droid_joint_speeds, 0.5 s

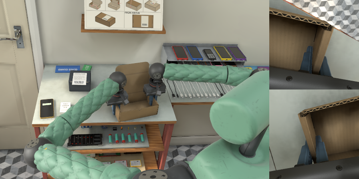R joints 82 37 -91 100 82 -86 64, 786 -106 34, 0 0 -100, 1 100 0, 9. L joints 63 33 -67 99 68 -100 59, 787 104 15, 0 0 -100, 1 100 0, 9. Torso joints 625. Base. Camera -292 508 1062, 72 -33 -61, -36 -93 8

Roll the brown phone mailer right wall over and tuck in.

[-0.04, -0.01, -0.01, -0.02, -0.03, 0.03, -0.01, 0.94, 0.00, 0.00, 0.00, 0.00, 0.00, 0.00, 0.00, 0.95, 0.000, 0.000, 0.000, 0.000]
